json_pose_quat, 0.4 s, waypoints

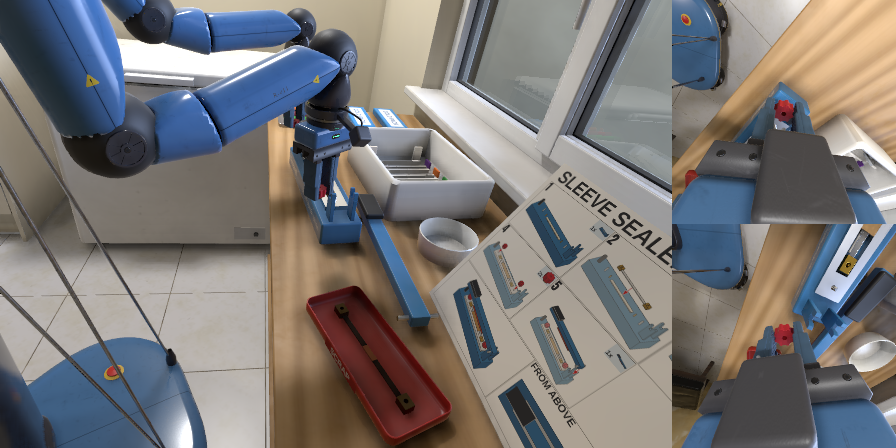R 471 -169 916, 0 0 -100, 97 24 0, 27. L 619 190 902, 0 0 -100, 99 17 0, 27. Base. Camera 114 -689 1255, 52 66 -54, 83 -55 11
{"right": {"position": [0.471, -0.169, 0.916], "rotation": [0.001, 0.615, 0.789, 0.001], "gripper": 0.027}, "left": {"position": [0.619, 0.190, 0.902], "rotation": [0.000, 0.645, 0.764, 0.000], "gripper": 0.027}, "base": [0.000, 0.000, 0.000]}

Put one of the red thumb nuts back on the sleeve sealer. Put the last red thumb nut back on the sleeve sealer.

{"right": {"position": [0.522, -0.136, 0.933], "rotation": [0.000, 0.225, 0.974, 0.000], "gripper": 0.000}, "left": {"position": [0.626, 0.128, 0.909], "rotation": [-0.001, 0.300, 0.954, 0.001], "gripper": 0.000}, "base": [0.000, 0.000, 0.001]}
